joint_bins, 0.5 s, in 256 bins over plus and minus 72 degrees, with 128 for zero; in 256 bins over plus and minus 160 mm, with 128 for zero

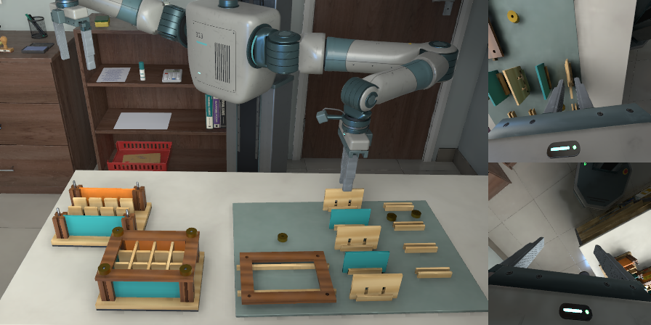R joints 118 54 -88 121 -63 102 -110, 452 -270 311, 0 0 -100, 0 100 0, 128. L joints 87 120 -87 136 -89 88 -32, 221 565 98, 0 0 -100, -75 -67 0, 26. Torso joints 598. Base. Camera 1204 1005 801, -66 -53 -52, -63 77 1

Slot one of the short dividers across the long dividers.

127 128 128 129 127 127 128 255 129 126 109 126 115 116 128 53 131 128 128 128
